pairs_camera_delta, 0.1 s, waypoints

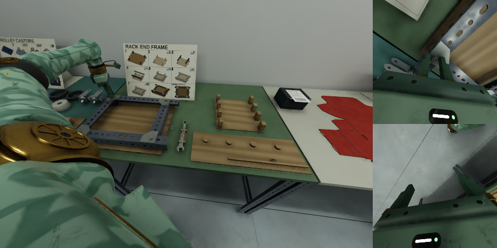R 486 328 13, 1 70 71, -74 -48 47, 110. L -408 -161 672, 0 69 72, 38 67 -64, 23. Base. Head 42 46. Camera 446, 0 -70 -72

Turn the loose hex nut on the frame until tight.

R: position x=+1 y=+1 z=+0 rotation rx=+0.2 ry=-0.2 rz=+0.2 | L: position x=+0 y=+0 z=+0 rotation rx=+0.0 ry=+2.3 rz=+2.4 grip=-17 | base forward=+0 left=+0 turn_left=+0.0 | head pan=-0.2 tilt=+0.0
